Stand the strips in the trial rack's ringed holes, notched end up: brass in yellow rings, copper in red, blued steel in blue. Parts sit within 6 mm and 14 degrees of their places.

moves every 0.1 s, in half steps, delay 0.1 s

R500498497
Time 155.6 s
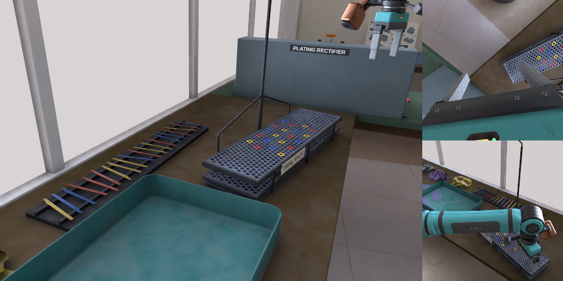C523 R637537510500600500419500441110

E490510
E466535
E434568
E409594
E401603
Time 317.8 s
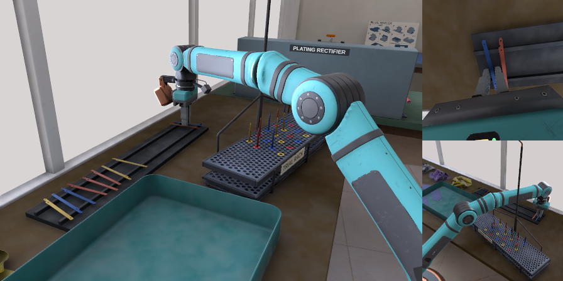C523 R483602527500600500468500405013

R499496498500500500497
R499496498500500500496
hold
R501498497500500500497
hold
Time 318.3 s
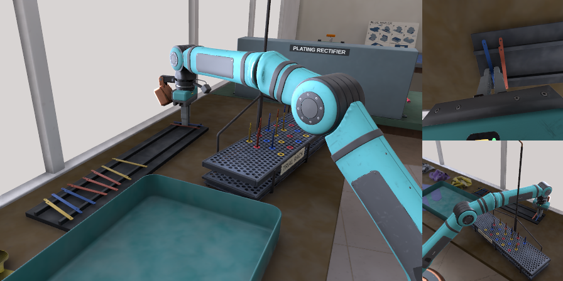C523 R482602527500600500468500405007

hold
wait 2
R501488497502506499500
R501480496502514499500
R499476492500538500500
R500480487500566500500
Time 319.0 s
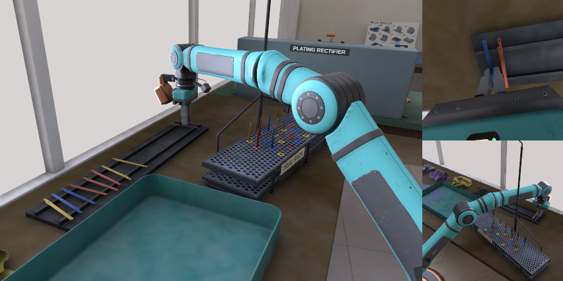C523 R483601527500600500463500407007

R499488483500594500500
R499492478500614500500
R499496476500624500500
R500496476500628500500
R499498476500630500500
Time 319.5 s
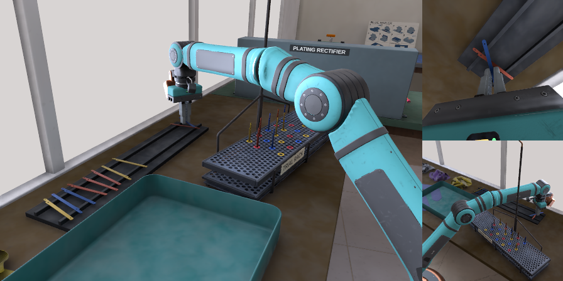C523 R482599523500600500410500456007

R499496476502630501500
R498496475502630500500
R500498476500630500500
R499498478500630500500
R499498477499630498500
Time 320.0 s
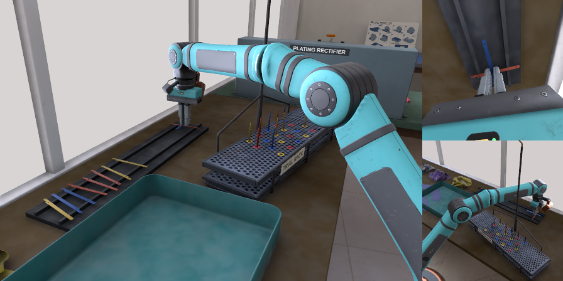C523 R482599518500600500412500547007

R498496475500630500500
R497496475500630500500
R497496476500630500500
R499496478500630500500
R499498479500624500500
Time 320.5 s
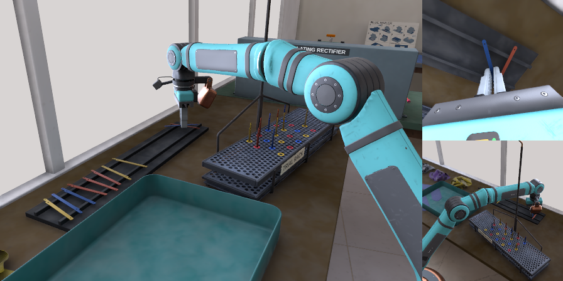C523 R481599514500600500487500599007

R501498480500614500500
R500502484500594500500
R500510487500572500500
R500516491500544500500
R501516495
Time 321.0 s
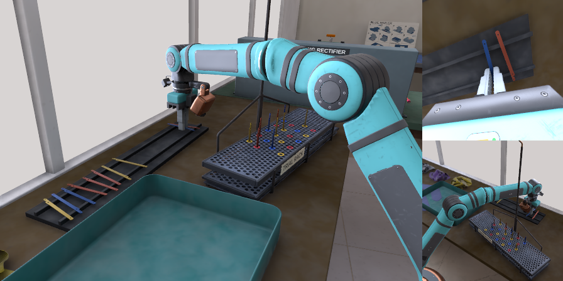C523 R481600510500600501555500583007

hold
hold
hold
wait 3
R502498499500502500500
hold
